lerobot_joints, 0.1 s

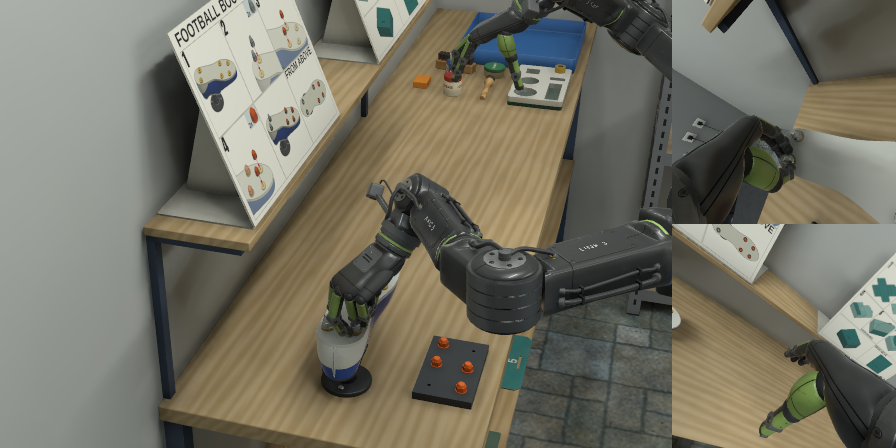R joints 101 52 -65 112 -103 100 -124, 469 -213 361, 0 0 -100, 100 0 0, 96, tips 15 -12 123, 21 106 124, 4 106 125, -13 107 122, -28 104 102. L joints 90 51 -95 106 53 -96 108, 517 300 141, 1 0 -100, -60 -80 0, 14, tips 16 -32 123, 24 -60 125, 6 -61 124, -10 -43 56, -22 -42 51. Torso joints 407. Base. Camera 21 1531 1074, 34 -80 -49, -92 -39 0
{"right_j1.pos": 101.0, "right_j2.pos": 51.6, "right_j3.pos": -64.9, "right_j4.pos": 112.0, "right_j5.pos": -103.3, "right_j6.pos": 99.6, "right_j7.pos": -124.2, "right_grip.pos": 100, "right_thumb_x.pos": 14.9, "right_thumb_y.pos": -12.0, "right_thumb_z.pos": 123.1, "right_index_x.pos": 21.1, "right_index_y.pos": 105.6, "right_index_z.pos": 124.2, "right_middle_x.pos": 3.9, "right_middle_y.pos": 106.3, "right_middle_z.pos": 125.3, "right_ring_x.pos": -12.5, "right_ring_y.pos": 106.7, "right_ring_z.pos": 121.6, "right_little_x.pos": -28.1, "right_little_y.pos": 104.4, "right_little_z.pos": 102.2, "left_j1.pos": 89.5, "left_j2.pos": 51.1, "left_j3.pos": -94.6, "left_j4.pos": 105.9, "left_j5.pos": 52.9, "left_j6.pos": -96.5, "left_j7.pos": 107.6, "left_grip.pos": 14, "left_thumb_x.pos": 16.1, "left_thumb_y.pos": -32.0, "left_thumb_z.pos": 123.2, "left_index_x.pos": 23.7, "left_index_y.pos": -60.5, "left_index_z.pos": 124.7, "left_middle_x.pos": 5.7, "left_middle_y.pos": -61.4, "left_middle_z.pos": 124.4, "left_ring_x.pos": -9.8, "left_ring_y.pos": -43.1, "left_ring_z.pos": 55.8, "left_little_x.pos": -22.0, "left_little_y.pos": -41.5, "left_little_z.pos": 50.8, "t1.pos": 407.1, "forward.pos": 0.0, "left.pos": 0.0, "turn_left.pos": 0.0}

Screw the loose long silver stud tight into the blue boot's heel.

{"right_j1.pos": 101.2, "right_j2.pos": 51.6, "right_j3.pos": -65.0, "right_j4.pos": 112.0, "right_j5.pos": -103.2, "right_j6.pos": 99.6, "right_j7.pos": -124.2, "right_grip.pos": 100, "right_thumb_x.pos": 14.9, "right_thumb_y.pos": -12.0, "right_thumb_z.pos": 123.1, "right_index_x.pos": 21.1, "right_index_y.pos": 105.6, "right_index_z.pos": 124.3, "right_middle_x.pos": 3.9, "right_middle_y.pos": 106.3, "right_middle_z.pos": 125.3, "right_ring_x.pos": -12.6, "right_ring_y.pos": 106.7, "right_ring_z.pos": 121.6, "right_little_x.pos": -28.1, "right_little_y.pos": 104.3, "right_little_z.pos": 102.2, "left_j1.pos": 91.1, "left_j2.pos": 42.7, "left_j3.pos": -96.4, "left_j4.pos": 95.2, "left_j5.pos": 61.9, "left_j6.pos": -108.1, "left_j7.pos": 127.9, "left_grip.pos": 13, "left_thumb_x.pos": 17.2, "left_thumb_y.pos": -34.2, "left_thumb_z.pos": 123.0, "left_index_x.pos": 23.4, "left_index_y.pos": -59.7, "left_index_z.pos": 124.3, "left_middle_x.pos": 5.7, "left_middle_y.pos": -60.9, "left_middle_z.pos": 124.5, "left_ring_x.pos": -9.9, "left_ring_y.pos": -43.3, "left_ring_z.pos": 55.7, "left_little_x.pos": -21.6, "left_little_y.pos": -41.5, "left_little_z.pos": 50.7, "t1.pos": 406.5, "forward.pos": 0.1, "left.pos": 0.0, "turn_left.pos": 0.0}
